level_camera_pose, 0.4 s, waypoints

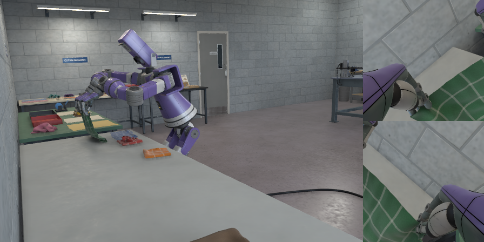R -691 269 1985, -10 99 -6, -79 -12 -60, 0, tips 17 43 125, 23 51 126, 7 48 125, -13 47 122. L -594 260 1811, -10 99 -6, 92 12 37, 0, tips 12 -57 121, 21 -46 124, 3 -49 127, -13 -47 122. Base. Camera 1257, -1 18 98, 100 5 0
R327567746490599494421488440000t500500500i500500500m500500500r500500500 L351565703490599494592512537000t500500500i500500500m500500500r500500500 B500500500

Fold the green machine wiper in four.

R322573743491599495421490440000t503535481i495477489m498491495r500501500 L346571700491599495592510537000t507477486i497518490m503513492 B499500500
